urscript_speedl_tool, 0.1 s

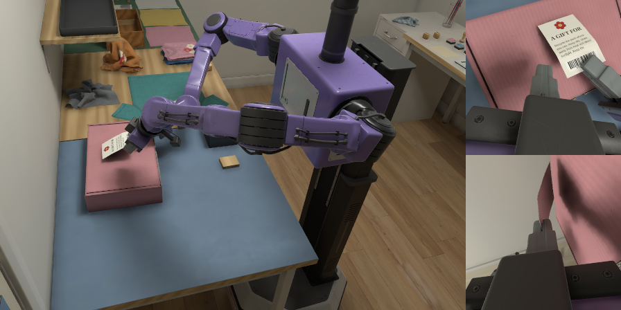R -258 769 979, -76 18 -62, 18 98 5, 0. L -251 746 891, -52 81 26, 29 -12 95, 0. Base. Camera 896, 5 64 76, 100 -7 0

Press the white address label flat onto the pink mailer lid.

speedl(in_tool([-0.002, 0.039, 0.006, 0.00, 0.00, 0.00]), a=5) # right
rq_move(255) # right
speedl(in_tool([0.049, 0.019, 0.071, -0.11, 0.09, -0.25]), a=5) # left
rq_move(255) # left
set_base([0.000, 0.000, 0.00])
